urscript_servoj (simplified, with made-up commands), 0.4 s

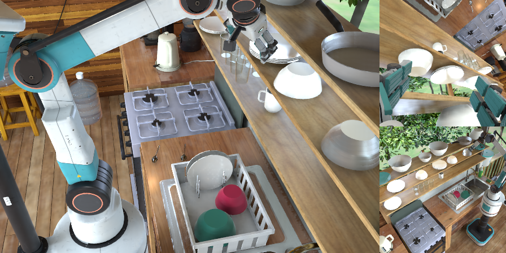R joints 98 -7 67 37 74 139, 108 -490 865, 53 -36 -77, 79 53 31, 105. Torso joints 397. Camera -783 -115 1334, 76 -17 -62, -22 -98 0
servoj([1.7114, -0.1245, 1.1659, 0.6478, 1.2844, 2.4233])
rq_move(32)
set_torso([0.397])

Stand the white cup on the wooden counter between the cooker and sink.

servoj([1.5680, -0.1005, 1.2474, 0.5163, 1.2239, 2.2819])
